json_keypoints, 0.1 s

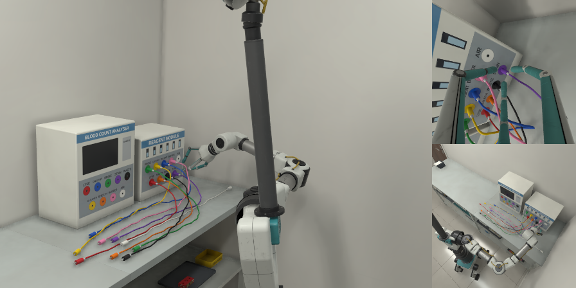R 471 -845 1023, 69 -43 -58, -49 32 -81, 38, tips 0 -25 200, 22 13 199, -22 13 200. Base. Camera -2 1280 1660, 15 -96 -23, -98 -17 6
{"arm": {"points": [388.3, -794.0, 1092.9, 485.3, -854.6, 1046.5, 457.3, -836.0, 999.5], "thumb": [0.0, -25.2, 199.6], "index": [22.2, 12.5, 199.5], "middle": [-21.6, 12.8, 199.5]}, "base": [0.0, 0.0, 0.000]}

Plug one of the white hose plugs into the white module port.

{"arm": {"points": [375.2, -776.8, 1122.8, 455.9, -857.6, 1075.6, 432.1, -832.6, 1028.4], "thumb": [0.0, -25.6, 199.9], "index": [22.4, 12.8, 200.1], "middle": [-21.8, 12.7, 199.5]}, "base": [0.2, 0.0, 0.000]}
